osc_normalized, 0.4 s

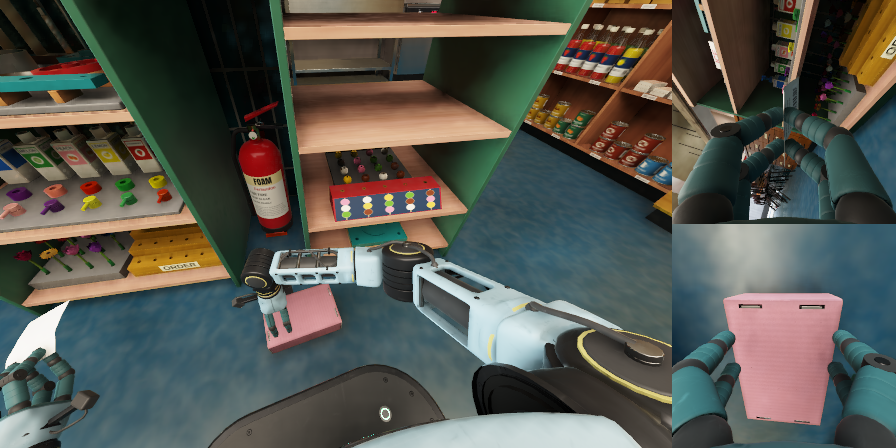R 442 34 117, 0 0 -100, 100 0 0, 93, tips 19 -55 131, 19 55 132, -19 55 132, -19 -55 131. L 394 423 317, 95 27 17, 22 -15 -96, 0, tips 19 5 131, 19 -6 130, -19 -5 130, -19 7 130. Base. Head -20 45. Camera 128 -26 751, 66 -24 -71, -34 -94 0

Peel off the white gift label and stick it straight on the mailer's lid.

[0.003, -0.016, -0.052, 0.000, 0.000, 0.000, -0.67, 0.000, -0.015, -0.009, 0.000, 0.032, -0.013, 0.000, 0.036, -0.013, 0.000, -0.030, -0.013, 0.000, 0.000, 0.000, 0.000, 0.000, 0.000, 1.00, 0.000, 0.000, 0.000, 0.000, 0.000, 0.000, 0.000, 0.000, 0.000, 0.000, 0.000, 0.000, 0.000, 0.000, 0.000, 0.000, 0.000]
